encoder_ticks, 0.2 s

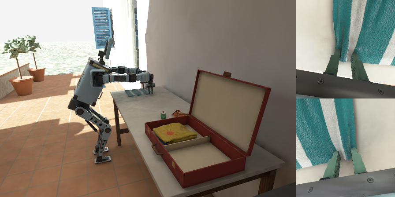R joints 117 6 -95 42 90 -83 -52, 673 -101 815, 2 -2 -100, 100 -3 2, 25. L joints 118 13 -98 47 93 -81 -57, 676 147 816, 2 0 -100, -100 4 -2, 25. Torso joints 354. Base. Camera -73 -2227 1480, 30 90 -31, 94 -33 -3
3374,2111,969,2524,3068,1104,1458,25,3390,2192,934,2586,3109,1130,1395,25,354,0,0,2048

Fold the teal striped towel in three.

3370,2113,968,2529,3067,1106,1461,21,3385,2189,932,2581,3109,1129,1392,21,354,0,0,2048
